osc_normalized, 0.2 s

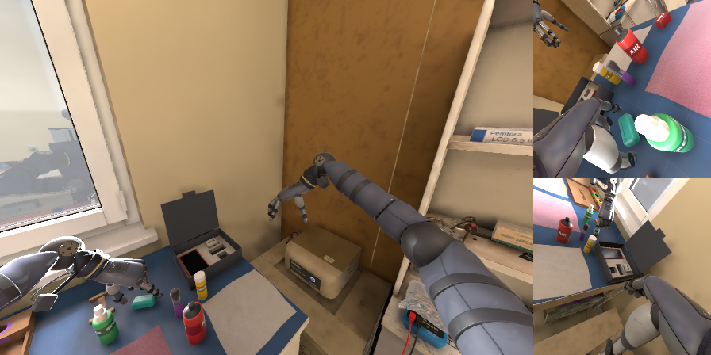R 655 -201 971, 0 0 -100, 31 95 0, 96, tips 15 -12 123, 21 106 124, 4 106 125, -13 107 122, -28 104 102. L 581 274 812, 14 1 -99, -7 100 0, 44, tips 15 -15 125, 22 -107 124, 6 -41 64, -10 -38 58, -21 -38 54. Base. Camera 141 -19 1307, 93 -19 -33, -20 -98 0

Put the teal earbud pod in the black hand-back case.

[0.000, 0.000, 0.000, 0.000, 0.000, 0.000, -1.00, 0.000, 0.000, 0.000, 0.000, 0.000, 0.000, 0.000, 0.000, 0.000, 0.000, 0.000, 0.000, 0.000, 0.000, 0.000, -0.001, 0.001, -0.049, 0.000, 0.000, 0.000, 0.09, 0.000, 0.000, 0.000, 0.000, 0.000, 0.000, 0.000, 0.000, 0.000, 0.000, 0.000, 0.000, 0.000, 0.000, 0.000, 0.000, 0.000, 0.000]
